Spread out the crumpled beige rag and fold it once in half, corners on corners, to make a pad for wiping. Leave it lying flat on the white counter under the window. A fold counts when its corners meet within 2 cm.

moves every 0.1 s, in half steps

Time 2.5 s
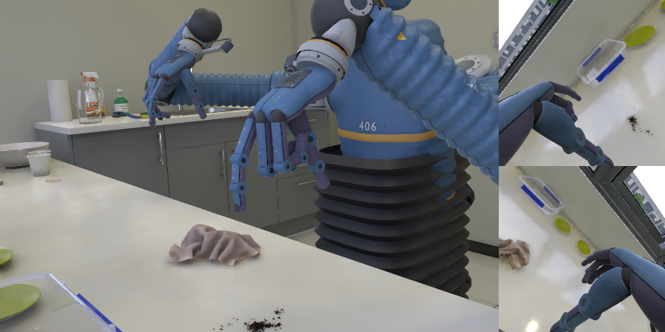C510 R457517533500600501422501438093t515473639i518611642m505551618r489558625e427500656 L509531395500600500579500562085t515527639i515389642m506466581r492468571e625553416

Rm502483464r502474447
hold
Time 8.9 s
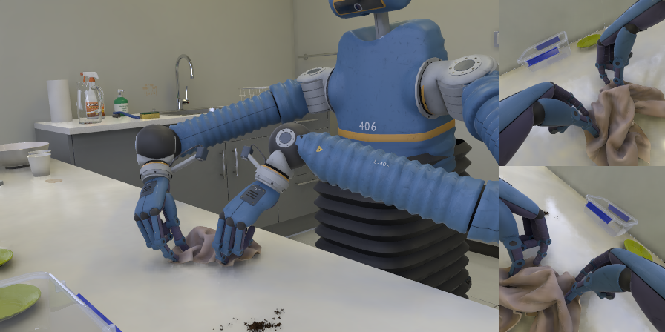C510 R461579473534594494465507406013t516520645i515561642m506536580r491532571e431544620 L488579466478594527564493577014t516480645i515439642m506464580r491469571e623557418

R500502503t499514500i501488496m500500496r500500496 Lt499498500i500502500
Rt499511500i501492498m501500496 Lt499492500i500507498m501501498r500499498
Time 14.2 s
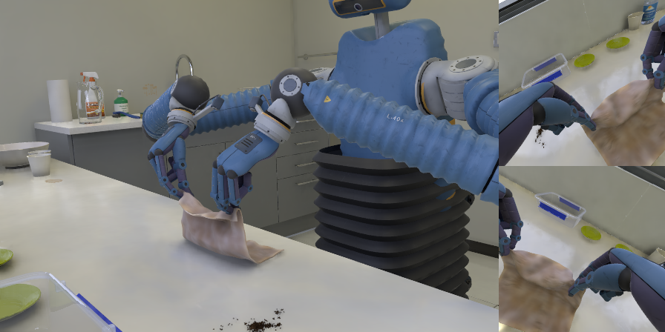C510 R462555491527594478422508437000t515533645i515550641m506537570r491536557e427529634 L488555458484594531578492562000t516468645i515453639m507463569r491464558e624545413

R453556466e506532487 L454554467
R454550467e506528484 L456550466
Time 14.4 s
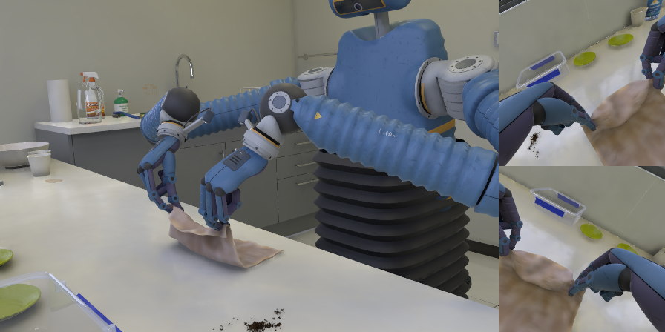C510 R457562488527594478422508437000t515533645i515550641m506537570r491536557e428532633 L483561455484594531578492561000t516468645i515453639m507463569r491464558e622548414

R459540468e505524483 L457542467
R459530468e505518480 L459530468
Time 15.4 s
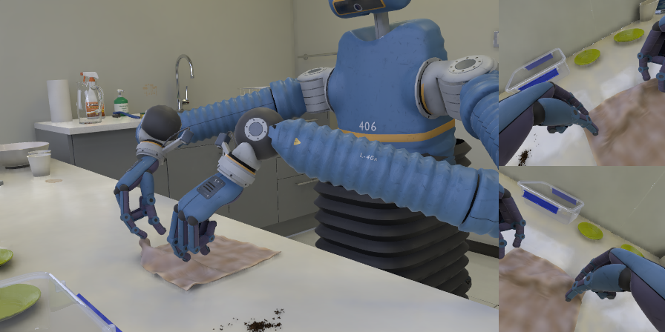C510 R447569480526594477422507438011t516522644i515562642m506534577r491531570e429536628 L473569447484594531578493562011t516478644i515437642m506466576r491468569e617551416

Rt498497500i500501501m500500503 Lt498502500
Li500501500
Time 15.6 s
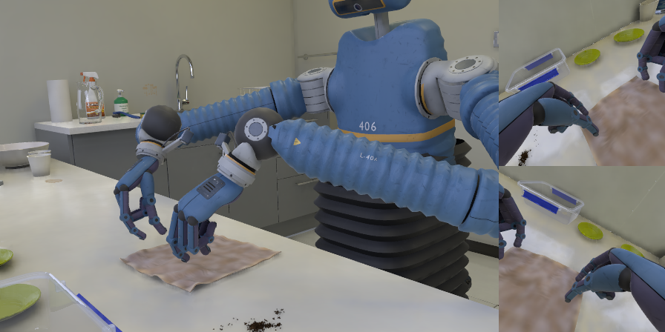C510 R447569480526594477422507438012t516521644i515563642m506534578r491531571e429536628 L473569447484594531578493562012t516478644i515437642m506466577r491468570e617551416

Rt498499500 Lm500500503
hold
Rt499500500
Lm500499504
Lt499500499
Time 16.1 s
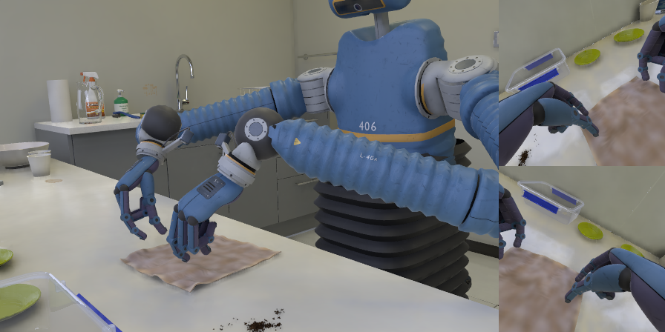C510 R447569480526594477422507438012t516521645i515563643m506534578r491531571e429536628 L473569447484594531578493562012t516479644i515438642m506466579r491468570e617551416

R499498501
R491498498500496500500t499500499m500501503 L501498499500496500500t499501499
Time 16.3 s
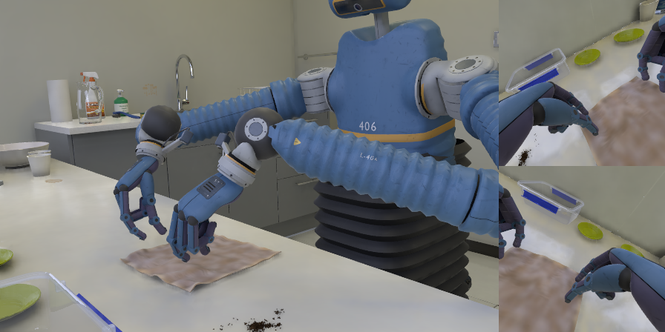C510 R447569480526594477422507438012t516521645i515563643m506534578r491531571e429536628 L473569447484594531578493562010t516477644i515438642m506465580r491468570e617551416

R483500495500492500500 L503500494500492500500
R476502494500488500500 L502502491500488500500
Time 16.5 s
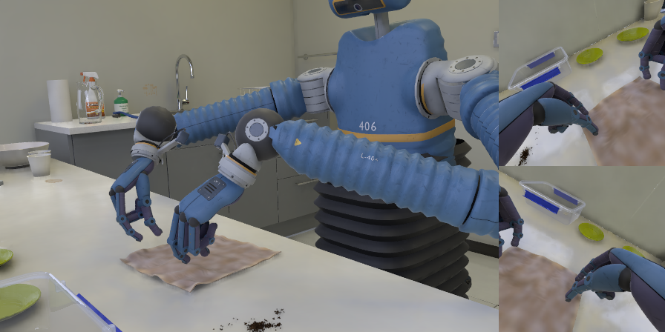C510 R445570479527594479424507435010t516523644i515563643m506535579r491531571e429536628 L474569446483594531576493565010t516477644i515438642m506465580r491468570e617552416

R473506494500486500500 L502504491500486500500
R474510493499488499500 L502510491500488500500
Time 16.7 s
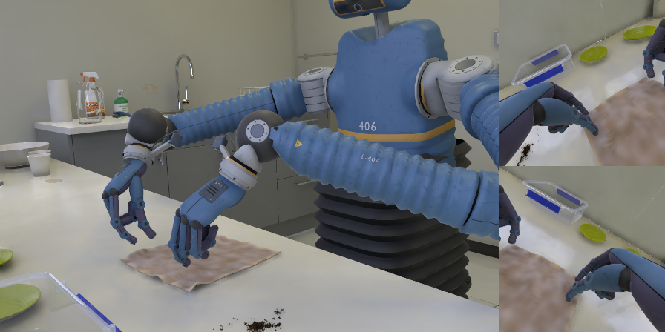C510 R442571478529594480428507431010t516524644i515563643m506535579r491531571e429536628 L474570445481594530572493569010t516477644i515438642m506465580r491468570e617552416

R480518495497492500500 L503518494500490500500
R489526498499496501500 L503526497
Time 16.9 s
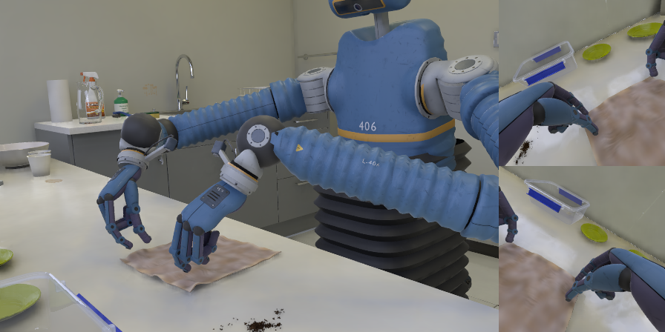C510 R440573478529594480430507429010t516524644i515563643m506535579r491531571e429537628 L474573444480594529570493571010t516477644i515438642m506465580r491468570e618553417

R494530500500498500500t499497499m500500502 L501530499
R499526501e503512497 L500528500
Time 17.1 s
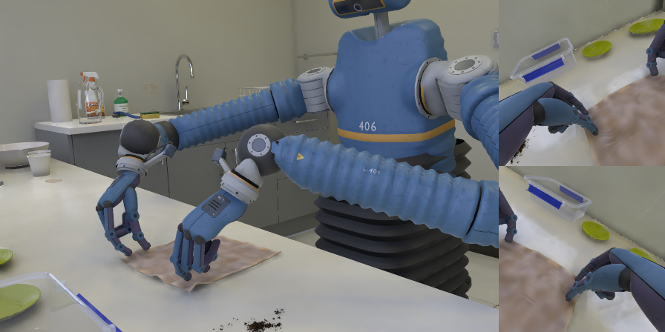C510 R439577477529594481430507429010t516524644i515563643m506535580r491531571e429539628 L474577443480594529570493571010t516477644i515438642m506465580r491468570e618555417

R500522503 L501520501
L500510503
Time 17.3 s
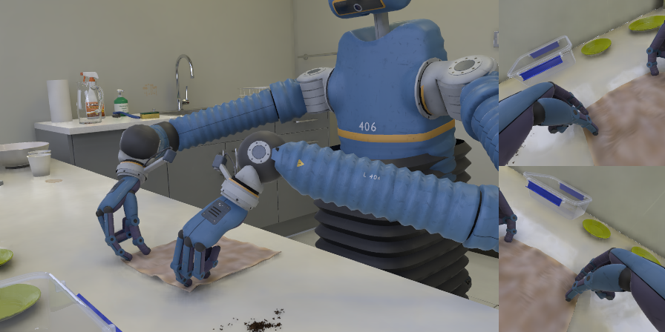C510 R439579477529594480430507429010t516524644i515562642m506535580r491531571e429540629 L474579443480594529570493571010t516477644i515438642m506465580r491468570e619556418

R501502501
hold
Rt499502499i500498500 Lt499498499i500501500
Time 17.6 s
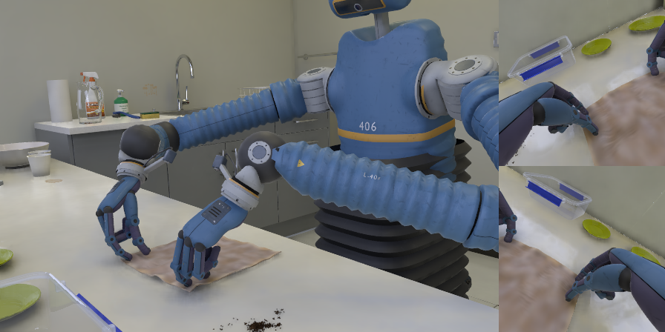C510 R439579477529594480430507429010t516524644i515562642m506535580r491531571e429540629 L474579443480594529570493571010t516477644i515438642m506465580r491468570e619556418

Rt499505500i500495500m501500501 Lt499495499i500504500
Rt498505500 Lt498495500m501501500
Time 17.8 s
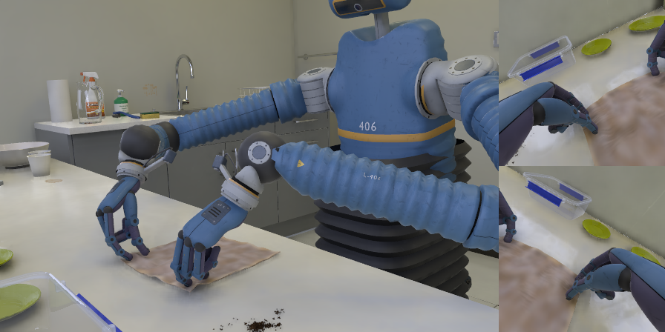C510 R439579477529594480430507429006t517526644i515560642m506535580r491531571e429540629 L474579443480594529570493571006t517473644i515439642m506465580r491468570e619556418

Rt498505499i499496500 Lt498495500
Ri499496500 Lt498495500i499503501
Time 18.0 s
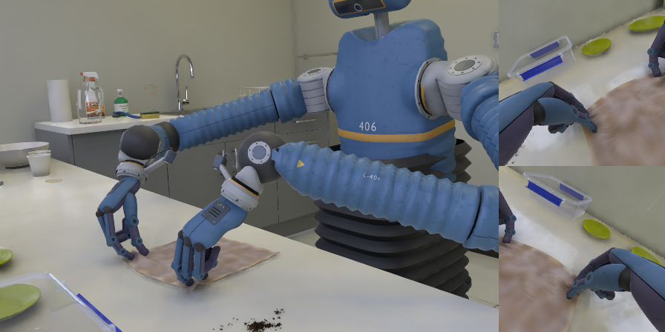C510 R439579477529594480430507429003t516528644i515557642m507535580r491531571e429540628 L474579444480594529570493571003t517472644i516442642m507465580r491468570e619556418

Rt499505499i500496500 Li499503501m500500501
Rt498505499i500496500 L501500501i500504500
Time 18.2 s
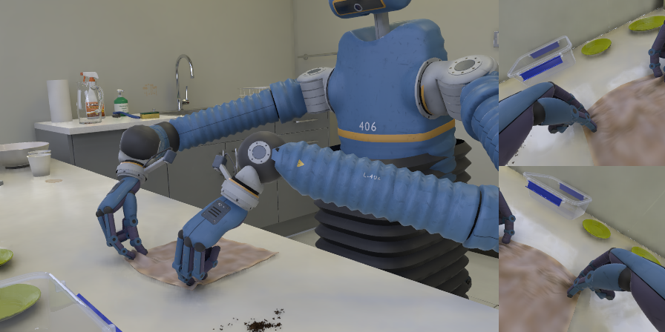C510 R439579477529594480430507429000t517531644i515554642m507535580r491531571e429540628 L474579444480594529570493571001t517470644i515444642m507465580r491468570e619556418

Rt498505499i500496500 Li500505500
Rt498505499i500496500 Lt498497499i500505500
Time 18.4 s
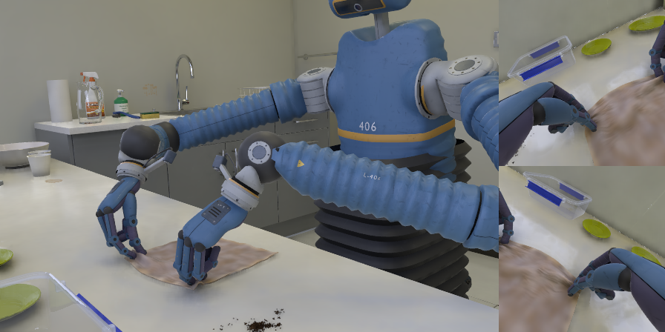C510 R439579477529594480430507429000t517533644i515552642m507535580r491531571e429540628 L474579443480594529570493571000t517470644i515446642m507465580r491468570e619556418

Rt498505499i500496500 Li500504500
Rt498501500i500499500 Lt498496499i500505500
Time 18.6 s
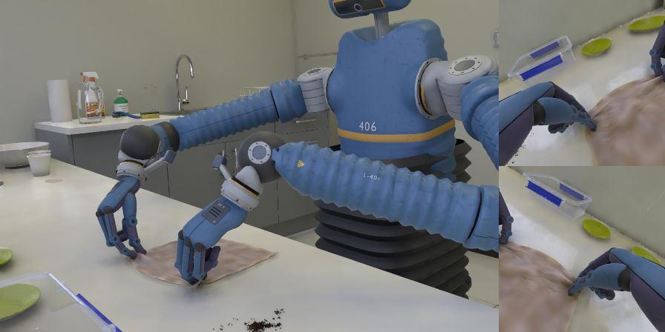C510 R439579477529594480430507429000t517533644i515551642m507535580r491531571e429540628 L474579443480594529570493571000t517469644i515449642m507465580r491468570e619556418

Rt499515498i502487494m500499498r500501498 Lt498495499
Rt500529495i504475487m500500496r500500496 Li500505500
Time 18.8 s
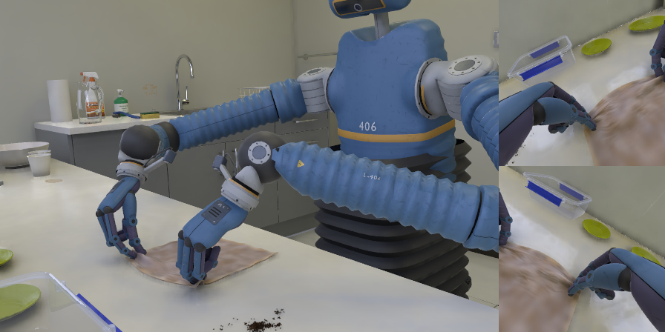C510 R439579477529594480430507429000t517533644i515551642m507535580r491531570e429540628 L474579443480594529570493571000t517468644i515451642m506465580r491468570e619556418

Rt501539491i505468481r500500496 Lt498495500i500506500
Rm500500496r500500496 Lt498499500i500502499
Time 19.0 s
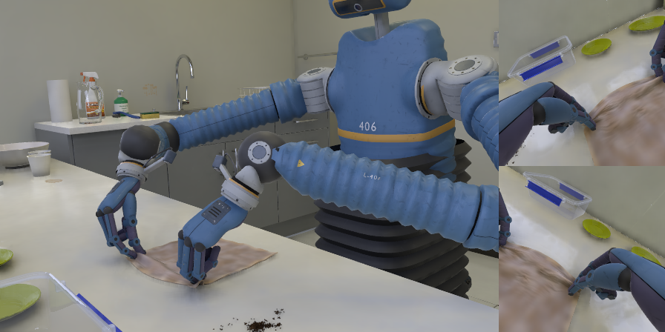C510 R439579477529594480430507429000t517535644i515551642m507536578r491531567e429540628 L474579443480594529570493571000t516468644i515453643m506465580r491468570e619556418

Rm500500496r500501496 Lt499483498i502515492m500501498r500500498
Rm500500496r500501496 Lt501468495i505525485m500500496r500500496
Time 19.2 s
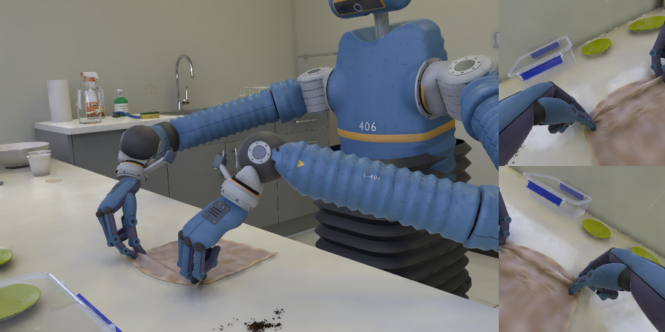C510 R439579477529594480430507429000t517535644i516551642m506537577r491532565e429540628 L474579443480594529570493571000t516468644i515455642m506465580r491468570e619556418

Rm500500496r500501497 Lt502459491i507531480
Rr500501497 Li506529481m500500496r500499496
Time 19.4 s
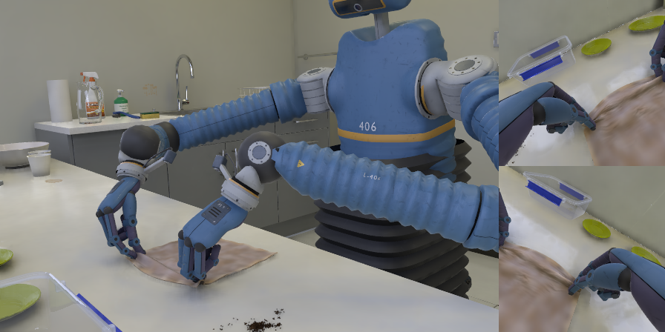C510 R439579477529594480430507429000t517535644i516551642m506537576r491533562e429540628 L474579443480594529570493571000t516467644i515456641m506464578r491468567e619556418

Rm500500496r500501497 Lm500500496r500499496
Rr500501497 Lt502461492
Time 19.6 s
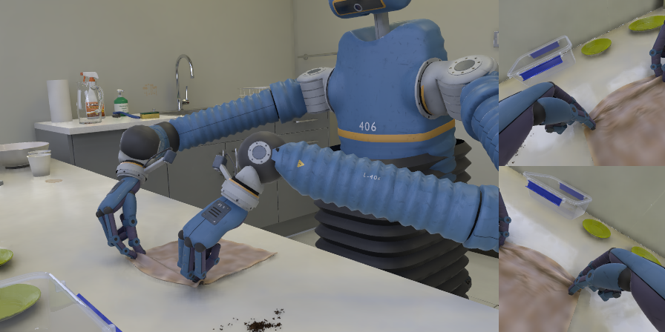C510 R439579477529594480430507429000t517535644i516551642m506537575r491533560e429540628 L474579444480594529570493571000t516466644i516456641m506463577r491467564e619556418

Rm500500496r500501498 Lm500500496r500499497
Rr500502498 Lr500499497
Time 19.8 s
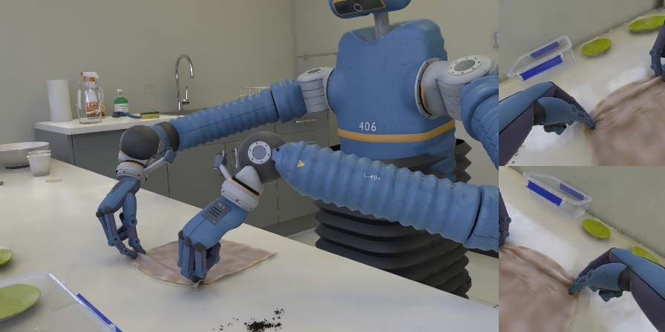C510 R439579477529594480430507429000t517535644i516551642m506537574r491534559e429540628 L474579444480594529570493571000t517466644i516456641m506463576r491467562e619556418

Rm500500496 Li506530481r500499497
R506492505 L503492505m500500496r500499497
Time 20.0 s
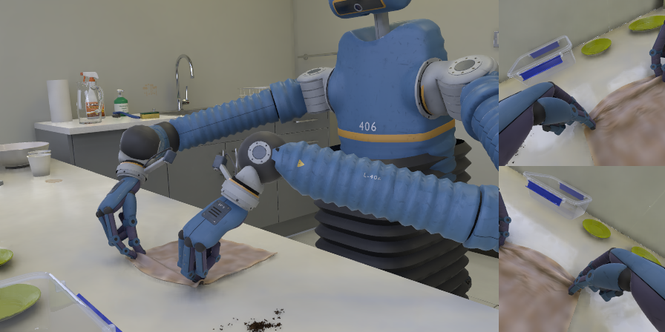C510 R439579477529594480430507429000t517535644i516551642m506537573r491535558e429540628 L474579444480594529570493571000t516466644i516456641m506463576r491466560e619556418

R510482509499500501500m501500496 L509482511497500500500r500499498
R519462517 L517462520496500502500r500498498e503486494
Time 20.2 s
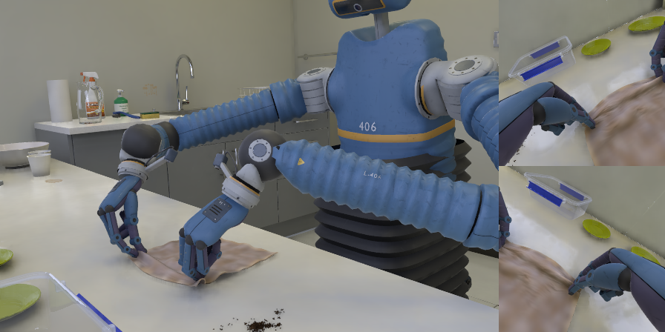C510 R440578478529594480430507429000t517535644i516551642m506537571r491536558e429540629 L474578444480594529570493571000t517464644i515455642m506463575r491465558e619556418

R527438527497500503500m500500496 L527440530497500503500m500500496e505478491
R539428538 L535428539497500503500e508476491
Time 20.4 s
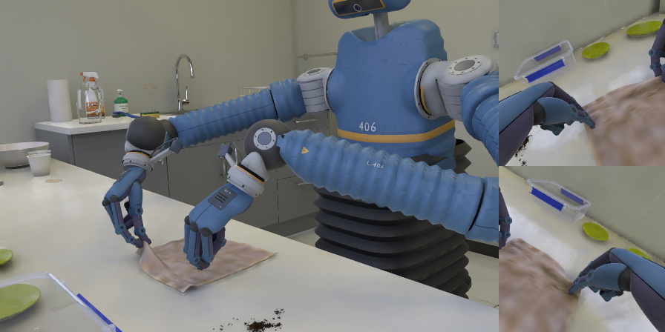C510 R443572481528594479430505429000t517535644i516551642m507537571r491536558e429537631 L477572447479594528570495571000t517464644i515455642m506462575r491464557e620553416

R545432546497500503500 L542432546496500502500e509480492
R551452551m501500497 L548452554m501500496e515488495
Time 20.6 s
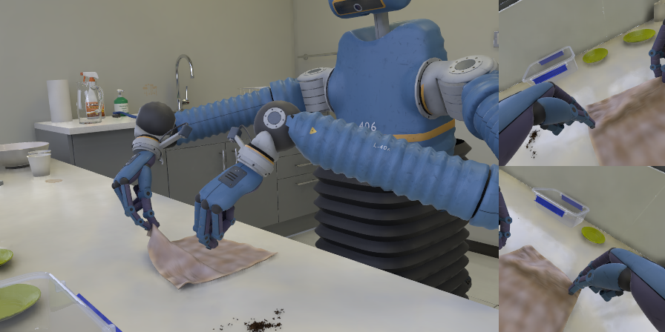C510 R447565485527594478430504429000t517535644i516551642m506537569r491536558e428534635 L481565452478594526570497571000t517464644i515455642m506462574r491464557e622551415

R556476558m501500497 L556476558e524498497
R549492550 L549492550500500500500e523502499
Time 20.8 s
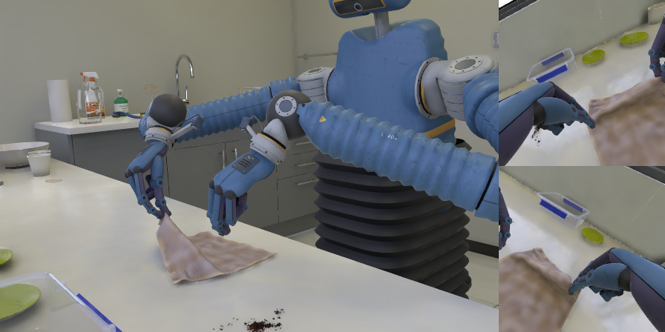C510 R453562491526594478430503429000t517535644i516551642m507537569r491536558e428533639 L487562458478594526570497571000t517464644i515455642m507462573r491464557e624550415

R535498536m500500497 L535498536m500500496
R520500520 L518500522t501473494i505523486r499499498
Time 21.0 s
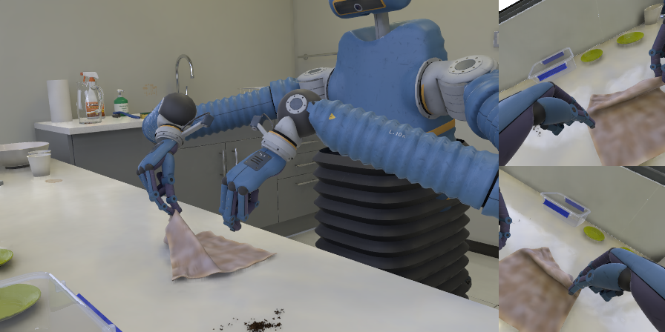C510 R457562495526594478430503429000t517535644i516551642m507537569r491536558e428534642 L491562462478594525570498571000t517464644i515455642m507462573r491464557e627550415

Lt500483496i503516491r499499497
Lt499492498i501508496r500499497
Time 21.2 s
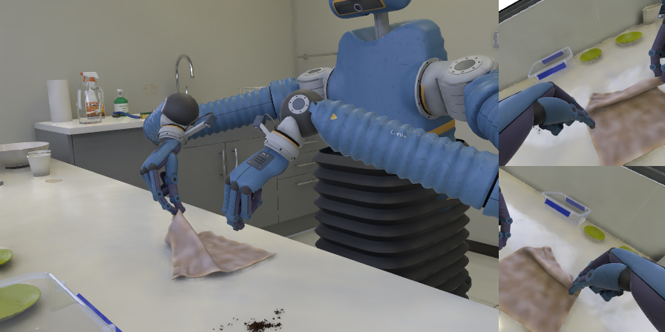C510 R458562496527594478430503429000t517535644i516551642m506537568r491536558e428534643 L492562463478594525570497571000t517464643i515455642m506462572r490463556e627550415

Lt499499499i500502499m500500497r500499499
Lt499500499i500502499m500500497r500501503
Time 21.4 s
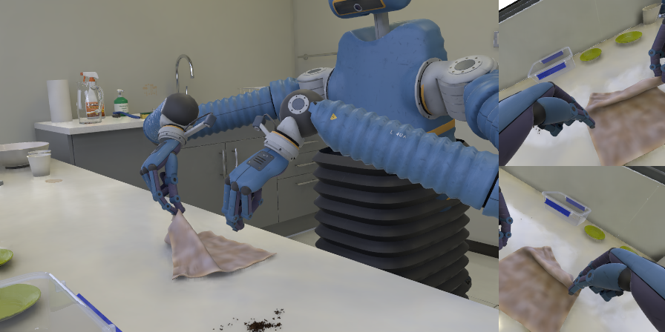C510 R458562496527594478430504429000t517535644i516551642m506537568r491536558e428534643 L492562462478594526570497571000t517464643i515453642m506462572r491463555e627550415

Lt499500499m500501498r500502505
Lm500502499r500502506
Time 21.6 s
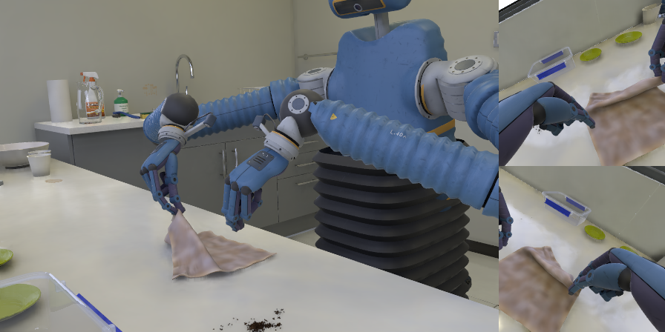C510 R458562496527594478430504429000t517535644i516551642m506537568r491536558e428534643 L492562462478594526570497571000t517464643i515452643m506462572r491465558e627550415

Lt499501499m499502500r500502504
L496498499500506500500t499506500i500497500m499503501r500502504
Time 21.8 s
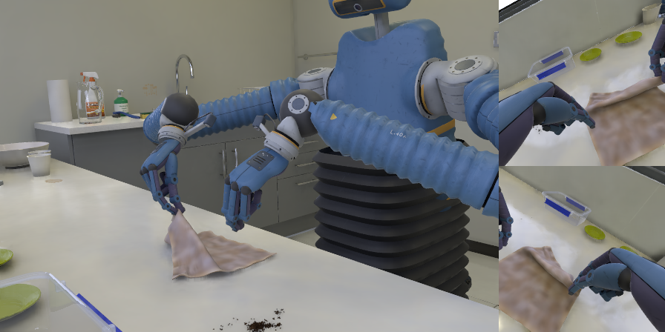C510 R458562496527594478430504429000t517535644i516551642m506537568r491536558e428534643 L492562462478594526570497571000t517464643i515452642m506463573r491466561e627550415

L487500496500512500500t499514500i500488501m499502505r501502506
L477504493501520499500t499518500i500483501m499501504r501501507
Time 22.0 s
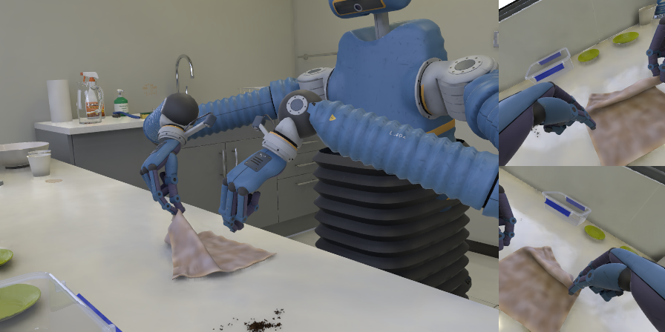C510 R458562496527594478430504429000t517535644i516551642m506537568r491536558e428534643 L490563462479594527573497568000t517468644i515449642m506464575r491468564e626550415

L468506490501528499500i500486501m499500503r500501506
L461506487501532499500m499500503
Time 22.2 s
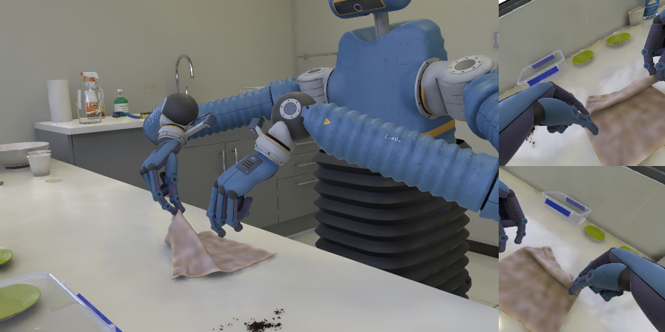C510 R458562496527594478430504429000t517535644i516551642m506537568r491536558e428534643 L487564461483594529580496560012t517478644i515436643m505465577r492468569e625550415

L460506485501534499500t499505499
L460508485501536499500m500500502r500500501
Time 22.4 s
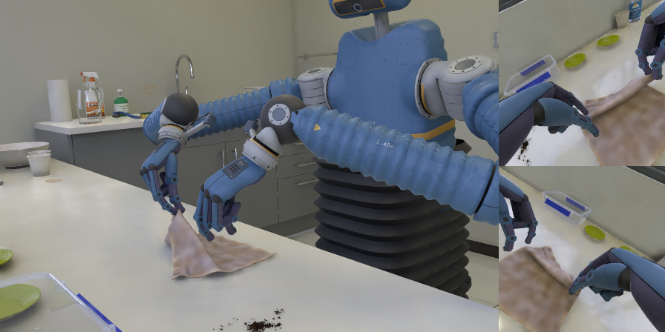C510 R458562496527594478430504429000t517535644i516551642m506537568r491536558e428534643 L483565459488594532586495550015t516480644i515434644m504465579r491469570e622550415

L460508488500536500500t499503500m500501502
L461506489501536501500e463500505
